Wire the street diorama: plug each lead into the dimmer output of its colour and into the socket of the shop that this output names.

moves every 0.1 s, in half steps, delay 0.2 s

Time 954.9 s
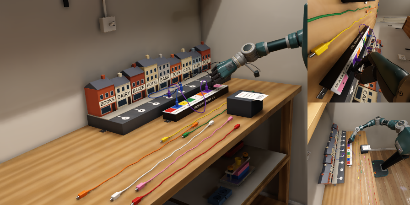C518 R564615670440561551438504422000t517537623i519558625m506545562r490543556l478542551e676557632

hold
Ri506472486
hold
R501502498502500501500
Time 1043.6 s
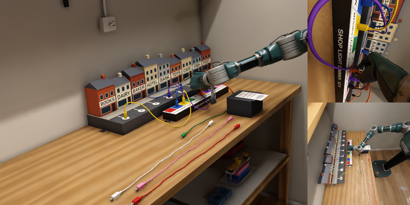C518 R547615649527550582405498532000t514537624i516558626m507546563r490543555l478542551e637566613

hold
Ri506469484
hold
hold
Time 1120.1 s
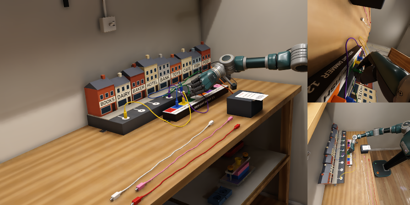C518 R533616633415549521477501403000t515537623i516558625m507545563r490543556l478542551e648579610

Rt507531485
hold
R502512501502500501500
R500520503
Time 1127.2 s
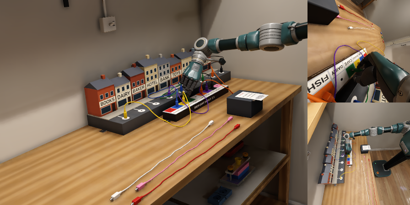C518 R531615632463592511477502403013t515527625i515566625m506543574r490540566l478539560e615554603

R504500491499502512500t500502500i500499500
R505502486498504520500t500503500i500497500
R508502486497504525500t500506499i500496499r500500499l501500499
R499500487498504526500t500508498i500494499m500500497r500500497l501500497
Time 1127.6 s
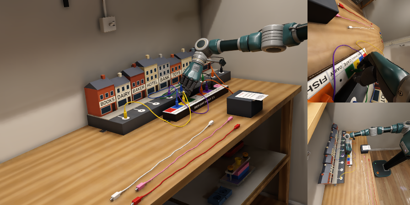C518 R531615632459590511476501403012t515528625i515565625m506543574r490540566l478539560e617556605

R497500490500504517500t500500499i500499500m500500501r499500500l500500499
R497500498500502507500i500501501m500500501r500500501l500500501
R498498503t500496501
R496498505
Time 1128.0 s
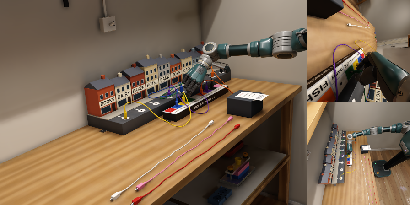C518 R531615630447584511473496404005t515533623i516562625m506543573r490540565l479539558e630564610

R498498506
R496498505t500502500i500499500
R496500505t500506500
R496502502
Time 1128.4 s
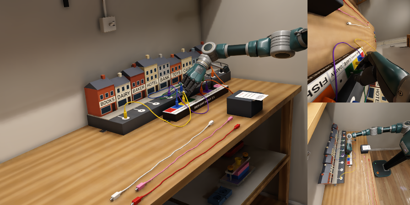C518 R530615632446584511474496404008t515530624i515563626m506543574r490540566l479539560e628563609

Rt500505500
R501500496t500504500
Rt500504500
Rt500505500
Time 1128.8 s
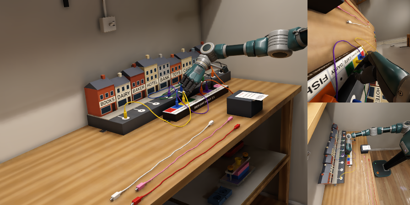C518 R529616633446584511474496404002t515536624i516563626m506543574r490540566l479539560e625562608

Rt500505500
Rt500502499i500496499
Rt501504498i501493498m500500498r500500498l500500498
Rm500500497r500500497
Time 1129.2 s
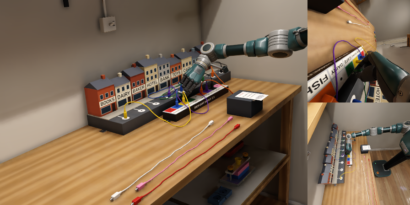C518 R529616633446584511474496404000t515541625i516563626m506543574r490540566l479539560e625562608

Rm500500497l501500497
Ri500498500m500500497r500500497
Rm500500497l500501498
Rt500501500r500501498
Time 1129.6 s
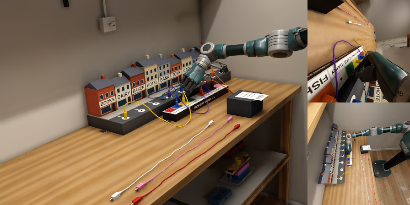C518 R529616633446584511474496404000t516543623i516557624m506543571r490540563l479539557e625562608

Rt499497501i499501501m500500505r500500504l500500503
Rt499500501i500498501
hold
Ri501495500
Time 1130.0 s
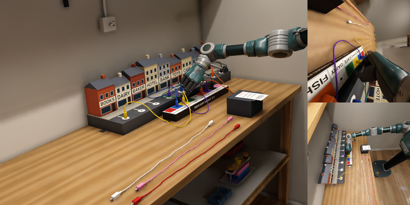C518 R529616633446584511474496404000t515542624i516557625m507543572r490540564l479539558e625562608

Rt500501500i500497500
Rt501506498i501493498m500500498r500500498l500500499
Rt501507498i501493497m500500497r500500497l500500497
Rt501505498i501495498m500500497
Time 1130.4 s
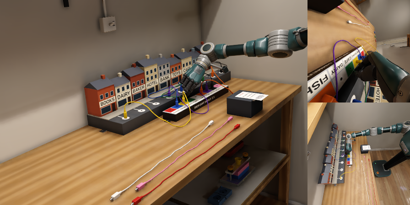C518 R529616633446584511474496404000t515542624i516554626m506543574r490540566l479539559e625562608

Rt501505499m500500497r500500497l501500497
Ri501496499m500500497
Rt500499500i500500499m500500499r499500500l501500500
Rt500490500i499508500m500500503r500500502l500500502
Rt500484500i498513500m500500505r500501503l500500504
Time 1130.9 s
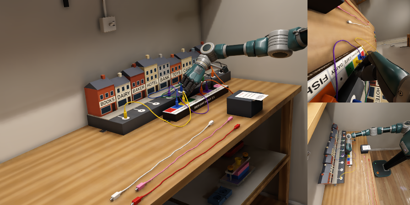C518 R529616633446584511474496404000t515543624i517554626m507544570r490540562l479539555e625562608

Rm500500503r500500502l500500503
Rm500500502r500500502
hold
Ri500501500r500500501
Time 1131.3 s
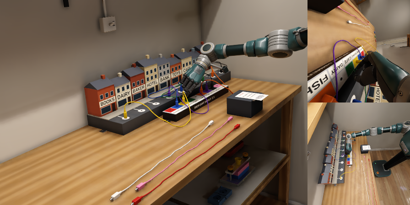C518 R529616633446584511474496404012t515528625i515566626m507544574r490540565l479539559e625562608

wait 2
R504494495
R515476493
R521456491499502502500t500501500i500499500
R508434489495506504500
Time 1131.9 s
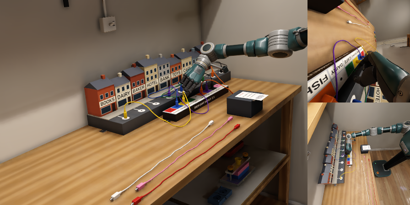C518 R529616633446584511474496404014t515526625i515567626m507543575r490540566l479539559e625562608

R483422485491510506500
R457422481487514508500
R445436477487514508500
R447452481491510506500
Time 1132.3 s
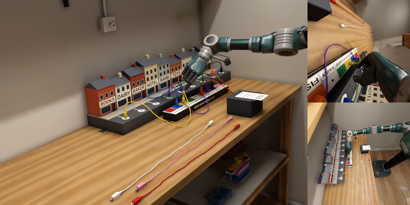C518 R530604632445583511470492405013t515527625i515566626m507543575r490540566l479539559e632561613

R462468485495506504500
R481484491
hold
hold
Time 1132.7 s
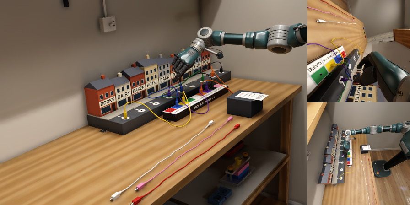C518 R519594628442581509463484408013t515527625i515566626m507543575r490540566l479539559e625557610

hold
hold
R502500494498508499500t500503500i500497500
R502500494496518495500t500505499i500495499m500500499r500500499
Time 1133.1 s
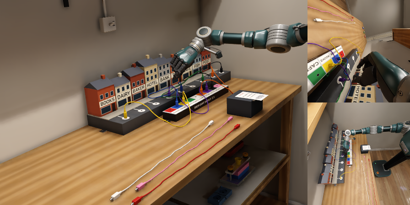C518 R518593628442581509463483409013t515527625i515566626m507543575r490540566l479539559e624557610

R505502494497528490500t500502500i500498500r500500501e528506516
R505502494495532489500e530500517
R507508490494534488500r500500501
R509510491492536487500m500500501
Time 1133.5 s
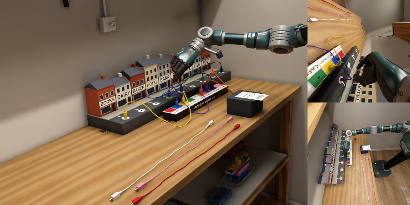C518 R519593628446583514452483414007t515531624i515563625m507543574r490540566l479539559e628558612

R511514491492538487500
R513514492494538488500
R513518492494538488500
R512518494494536488500
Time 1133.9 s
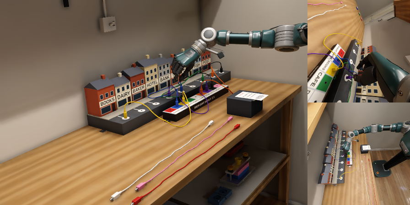C518 R521596628459588522430485430009t515530625i515564626m507543574r490540566l479539559e634558615

R511518491492536487500
R512518494492538487500e501486506
R510520493492538487500
R509520494492538487500
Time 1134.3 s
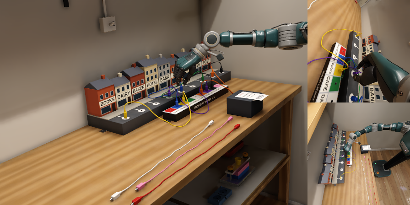C518 R524600627473593527414489451009t515530625i515564626m507543575r490540566l479539559e638557617

R505520494494536488500
R502516497495534489500
R502514497494526491500
R502508497496518492500
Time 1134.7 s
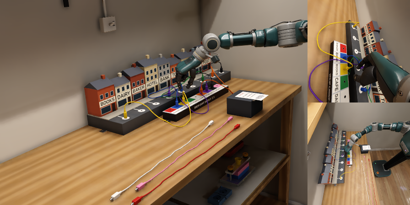C518 R526604627489596527403495476009t515530625i515564626m507543575r490540566l479539559e636555617

R501504496498510496500
hold
hold
R501498498
